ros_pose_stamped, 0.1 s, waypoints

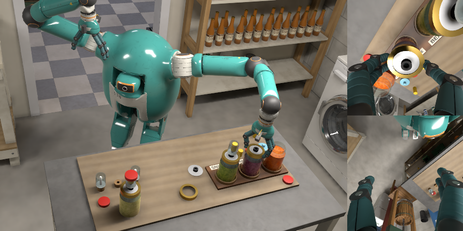R 282 -115 397, 0 0 -100, 0 100 0, 126, tips 0 -75 146, 12 74 147, -12 74 147. L 288 654 156, 0 0 -100, -20 -98 0, 65, tips 0 44 145, 12 -38 146, -12 -38 146. Base. Camera 1560 622 1259, -75 -20 -63, -34 94 10
right_pose: {position: {x: 0.2822, y: -0.1149, z: 0.3973}, orientation: {x: 0.000, y: 1.000, z: 0.001, w: 0.001}}
right_gripper: {position: 0.1261}
right_thumb: {thumb_x: 0.0000, thumb_y: -0.0749, thumb_z: 0.1456}
right_index: {index_x: 0.0115, index_y: 0.0736, index_z: 0.1467}
right_middle: {middle_x: -0.0115, middle_y: 0.0736, middle_z: 0.1467}
left_pose: {position: {x: 0.2883, y: 0.6544, z: 0.1564}, orientation: {x: -0.995, y: 0.100, z: -0.001, w: 0.000}}
left_gripper: {position: 0.0649}
left_thumb: {thumb_x: 0.0000, thumb_y: 0.0436, thumb_z: 0.1451}
left_index: {index_x: 0.0115, index_y: -0.0385, index_z: 0.1464}
left_middle: {middle_x: -0.0115, middle_y: -0.0382, middle_z: 0.1463}
base: {forward: 0.0000, left: 0.0000, turn_left: 0.000}

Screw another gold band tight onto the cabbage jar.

right_pose: {position: {x: 0.2821, y: -0.1147, z: 0.3985}, orientation: {x: 0.000, y: 1.000, z: 0.000, w: 0.001}}
left_pose: {position: {x: 0.2886, y: 0.6544, z: 0.1551}, orientation: {x: -0.911, y: 0.413, z: -0.003, w: -0.002}}
left_gripper: {position: 0.0509}
left_thumb: {thumb_x: 0.0000, thumb_y: 0.0084, thumb_z: 0.1363}
left_index: {index_x: 0.0115, index_y: -0.0107, index_z: 0.1397}
left_middle: {middle_x: -0.0115, middle_y: -0.0114, middle_z: 0.1396}
base: {forward: 0.0003, left: -0.0003, turn_left: 0.000}
